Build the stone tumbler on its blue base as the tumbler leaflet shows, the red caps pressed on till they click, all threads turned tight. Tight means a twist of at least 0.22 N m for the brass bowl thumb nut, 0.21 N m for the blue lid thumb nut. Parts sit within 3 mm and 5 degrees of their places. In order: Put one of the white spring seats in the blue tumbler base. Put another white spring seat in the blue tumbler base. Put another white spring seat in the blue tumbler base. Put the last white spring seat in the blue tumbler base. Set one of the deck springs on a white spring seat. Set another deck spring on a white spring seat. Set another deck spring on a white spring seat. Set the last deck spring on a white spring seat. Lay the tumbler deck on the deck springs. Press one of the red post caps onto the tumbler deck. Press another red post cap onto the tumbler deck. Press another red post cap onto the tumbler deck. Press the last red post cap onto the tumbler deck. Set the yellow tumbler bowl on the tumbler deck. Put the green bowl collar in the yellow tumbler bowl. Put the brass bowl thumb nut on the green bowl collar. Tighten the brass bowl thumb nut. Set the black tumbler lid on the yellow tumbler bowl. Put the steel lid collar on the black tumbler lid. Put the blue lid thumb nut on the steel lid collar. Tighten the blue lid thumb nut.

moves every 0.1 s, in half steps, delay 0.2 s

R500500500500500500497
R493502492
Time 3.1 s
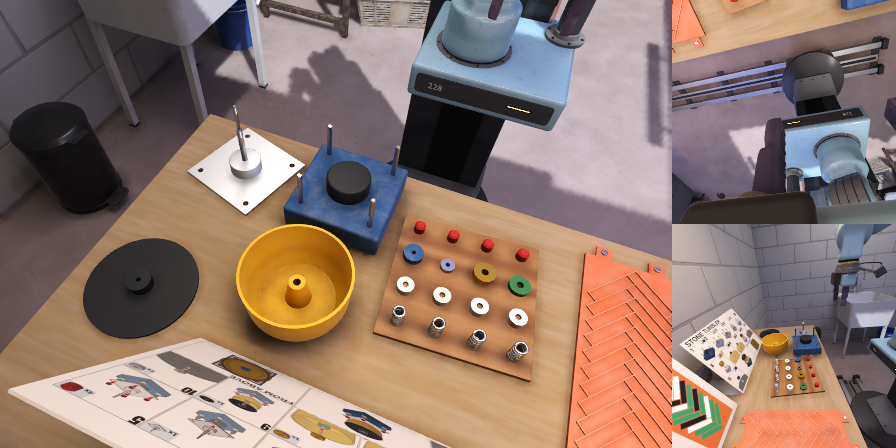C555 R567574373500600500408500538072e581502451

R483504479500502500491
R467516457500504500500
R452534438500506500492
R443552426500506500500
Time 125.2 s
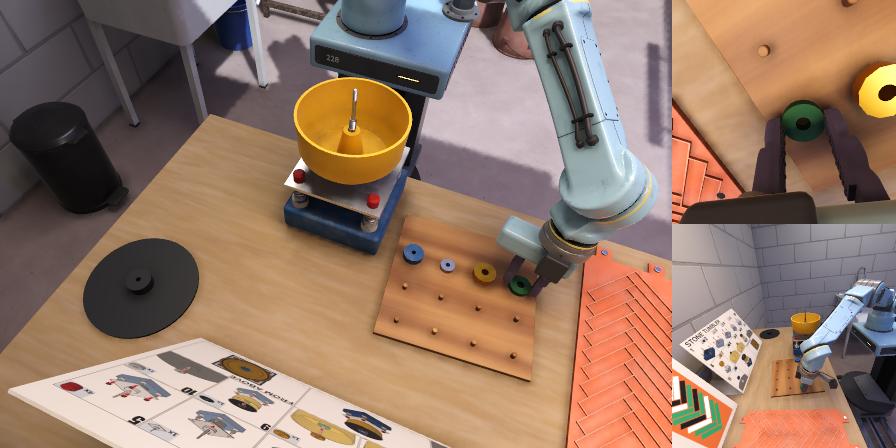C555 R575651327488598483418500557029e562570409

hold
R498482499
R498458499
R492430504
R484412511
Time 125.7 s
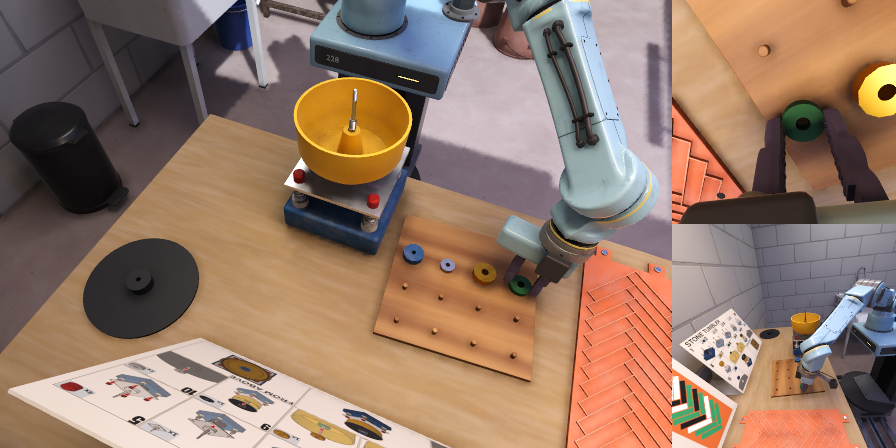C555 R575649327488598483418500557029e562570409

R470400520
R458400528
R445402536
R436408544
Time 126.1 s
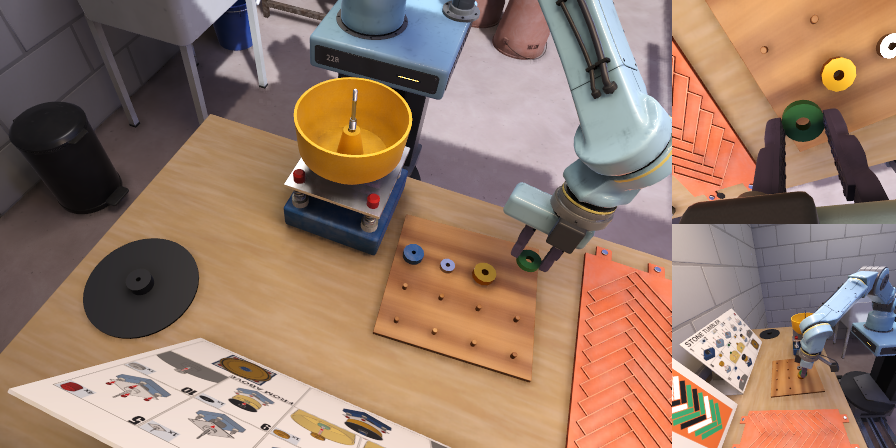C555 R572631329488598483417500556029e559557413

R428416548
R424424550
R418430553
R416436554
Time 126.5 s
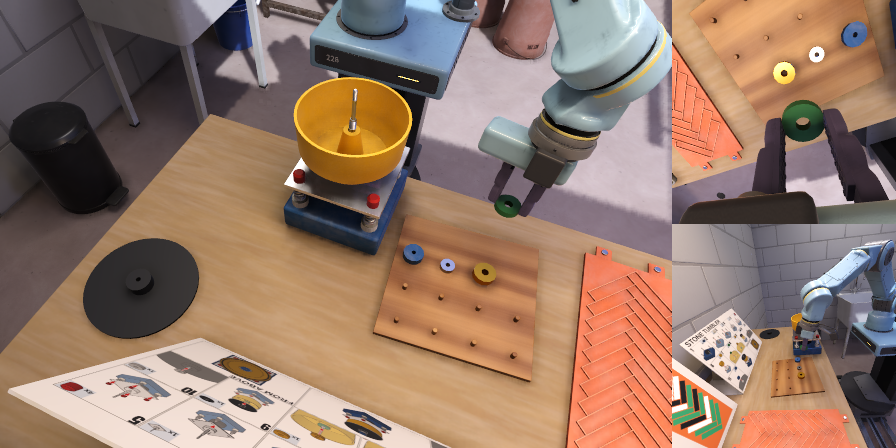C555 R558611337489598483417500556029e550537423

R412442556
R409446559
R408454560
R409460559
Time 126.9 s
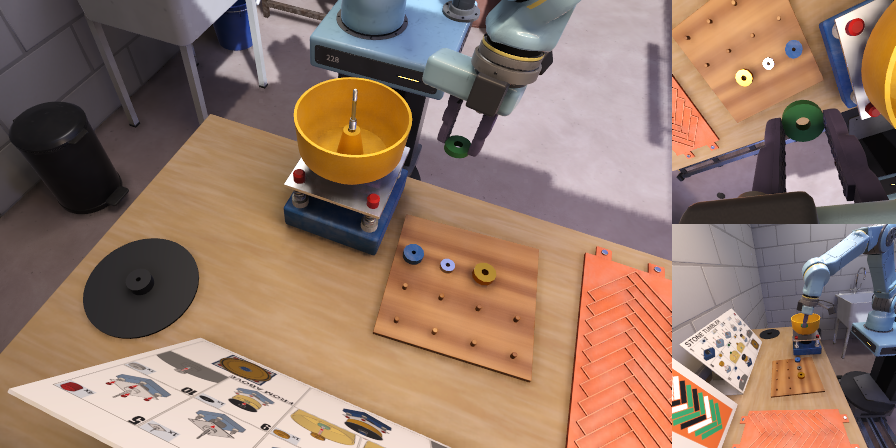C555 R540597349489598483418500557029e540522436

R412472556
R421486550
R445504536
R470514520
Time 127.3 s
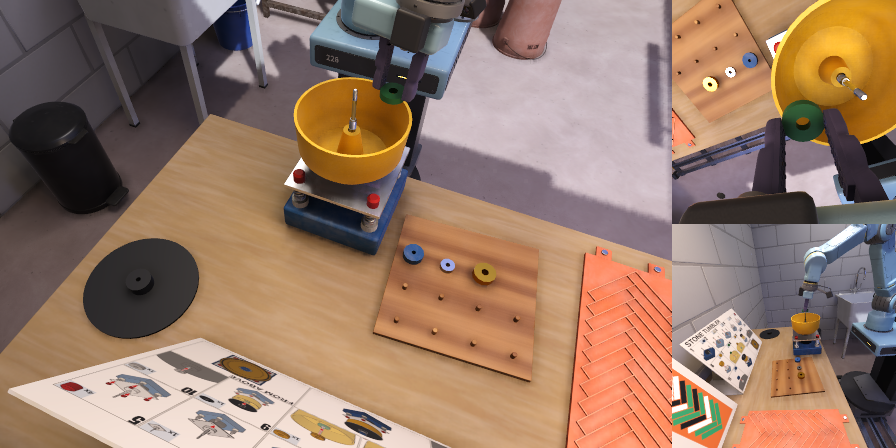C555 R520588361489598483417500557029e531513448

R487512507
hold
hold
hold
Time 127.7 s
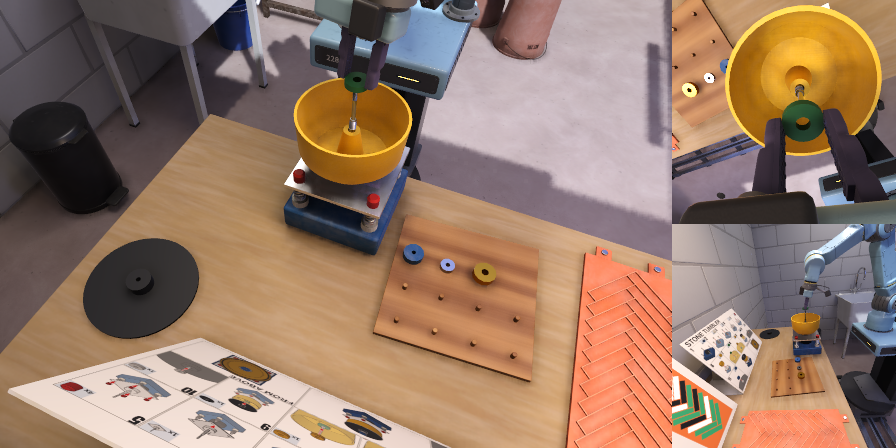C555 R511590367488598483418500557029e527511451

R500510500
R500522500
R500536500
R500544500
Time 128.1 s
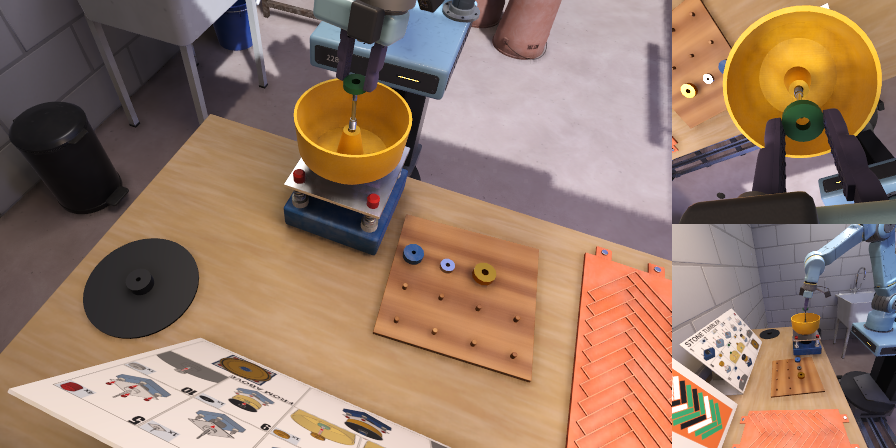C555 R511591367488598483418500557029e527511451

R500546500
R500542500
R500524500
hold
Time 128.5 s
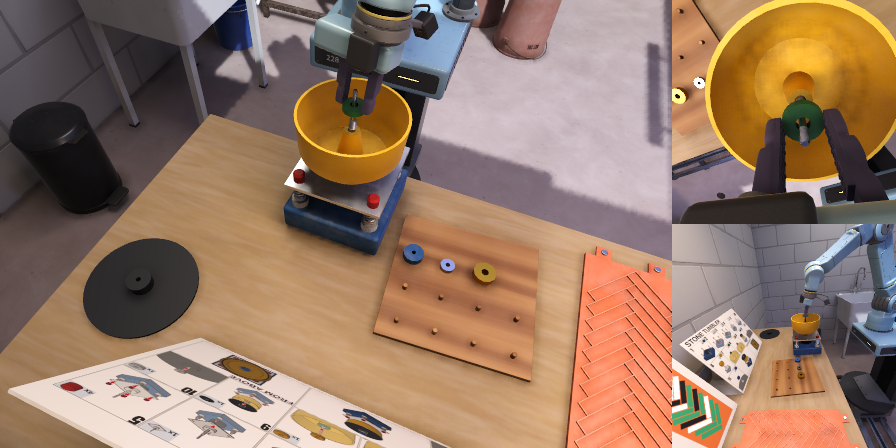C555 R511601367488598483418500557029e527513448

hold
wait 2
R500502500
R500504500
R500508500
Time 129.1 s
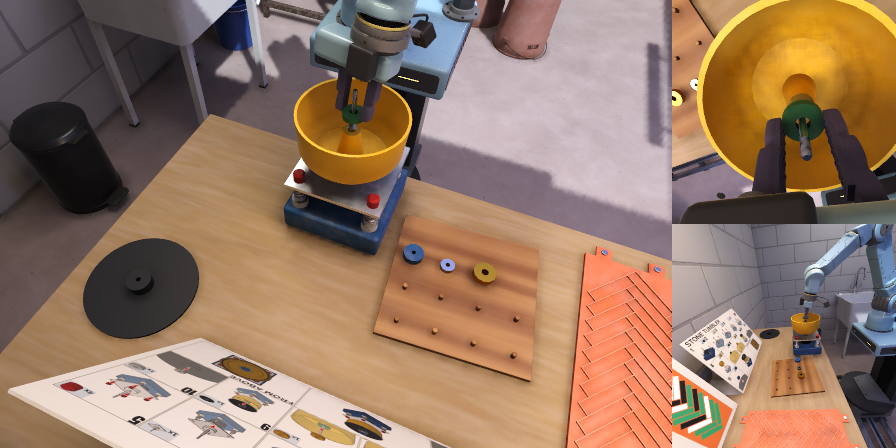C555 R511603367488598483418500557029e527514447

R500510500
R498510499
hold
R500502500
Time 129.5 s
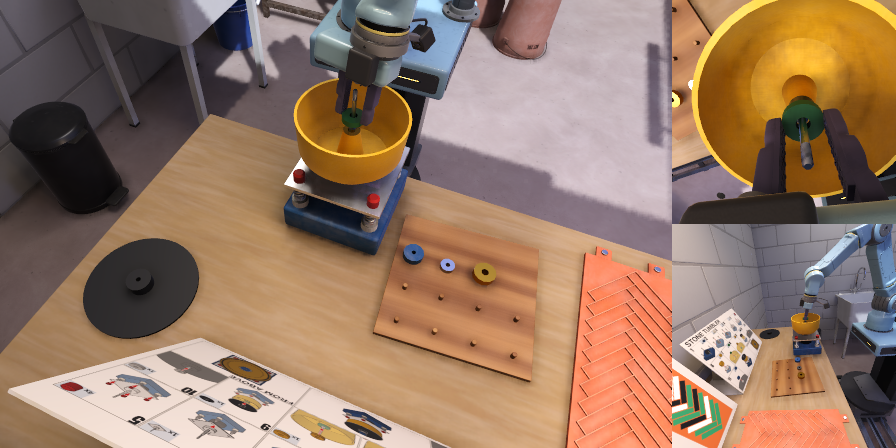C555 R511604367488598483418500557029e527514446

hold
hold
R500508500
R502516501
R503518500
